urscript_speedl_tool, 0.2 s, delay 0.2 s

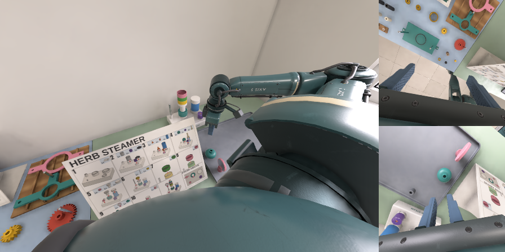R 97 411 377, -1 100 1, -33 1 -94, 22. L -547 142 -32, 0 100 0, 73 0 68, 110. Base. Head -43 46. Camera 589, 0 72 70, 100 0 0

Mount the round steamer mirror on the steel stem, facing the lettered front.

speedl(in_tool([0.112, 0.051, 0.090, 0.02, -0.02, 1.21]), a=5) # right
rq_move(203) # right
speedl(in_tool([0.000, 0.000, 0.000, 0.00, 0.00, 0.00]), a=5) # left
rq_move(0) # left
set_base([0.000, 0.000, 0.00])
set_head([0.00, 0.00])
